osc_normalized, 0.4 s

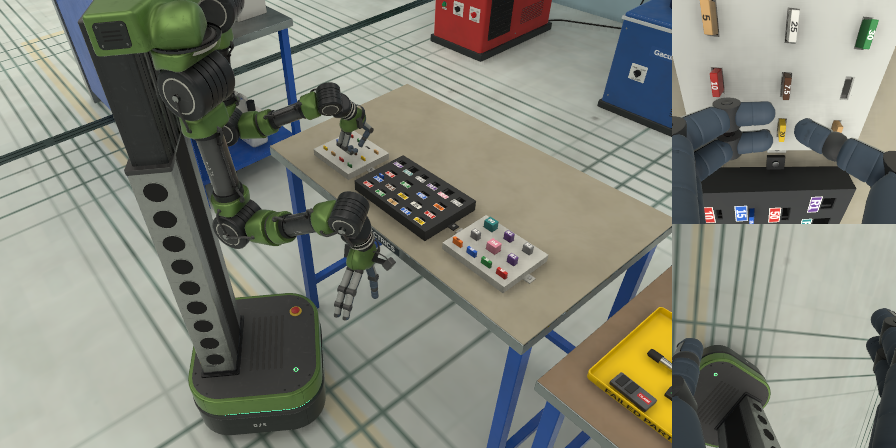R 379 -446 78, -14 -44 -89, -57 -70 43, 126, tips 0 -75 146, 12 74 147, -12 74 147. L 431 217 53, 8 5 -100, 83 55 10, 14, tips 0 16 129, 12 -15 130, -12 -15 130. Base. Camera 344 -1299 1080, 0 75 -66, 100 -6 -7

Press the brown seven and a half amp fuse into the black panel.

[0.002, 0.001, -0.002, 0.000, 0.000, 0.000, -1.00, 0.000, 0.000, 0.000, 0.000, 0.000, 0.000, 0.000, 0.000, 0.000, -0.007, 0.021, -0.084, -0.004, 0.010, 0.000, 0.79, 0.000, 0.000, 0.000, 0.000, 0.000, 0.000, 0.000, 0.000, 0.000, 0.000, 0.000, 0.000]
